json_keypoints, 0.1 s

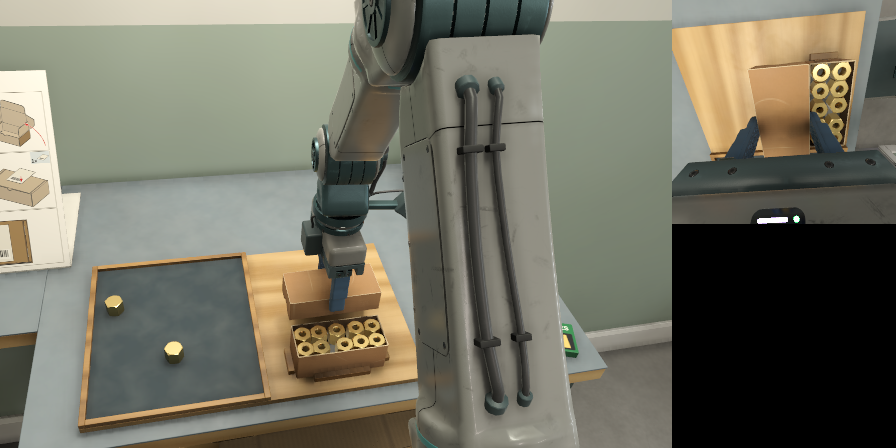R 525 -24 891, 1 0 -100, -100 1 -1, 58. Base. Camera -36 171 1509, 72 -25 -65, -25 -96 9
{"arm": {"points": [523.5, -24.2, 1011.3, 563.9, -24.7, 891.8, 485.7, -23.9, 890.9]}, "base": [0.0, 0.0, 0.000]}

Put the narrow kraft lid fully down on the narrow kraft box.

{"arm": {"points": [500.0, -24.3, 1016.4, 537.4, -24.4, 896.4, 463.0, -23.2, 896.3]}, "base": [0.1, 0.0, 0.000]}
